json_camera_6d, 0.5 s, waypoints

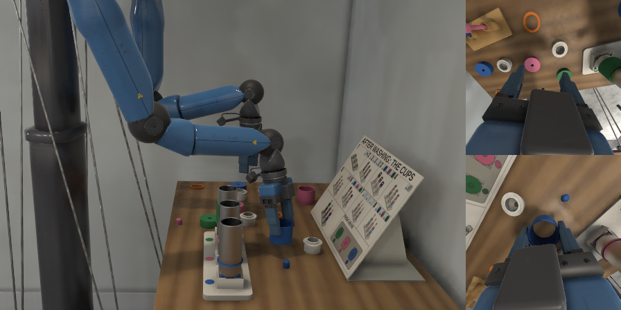R 130 188 1252, 16 98 12, -60 19 -77, 58. L 48 32 1450, -3 96 27, -36 24 -90, 74. Base. Camera 586, 3 -96 -27
{"right": {"position": [0.130, 0.188, 1.252], "rotation": [0.781, -0.057, -0.621, -0.602, 0.192, -0.775], "gripper": 0.058}, "left": {"position": [0.048, 0.032, 1.450], "rotation": [0.932, 0.119, -0.343, -0.362, 0.238, -0.901], "gripper": 0.074}, "base": [0.000, 0.000, 0.000]}

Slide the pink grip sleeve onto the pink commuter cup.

{"right": {"position": [0.071, 0.104, 1.124], "rotation": [0.794, -0.058, -0.605, -0.585, 0.199, -0.786], "gripper": 0.048}, "left": {"position": [0.198, 0.046, 1.553], "rotation": [0.688, 0.082, -0.721, -0.725, 0.117, -0.679], "gripper": 0.076}, "base": [0.000, 0.000, 0.000]}
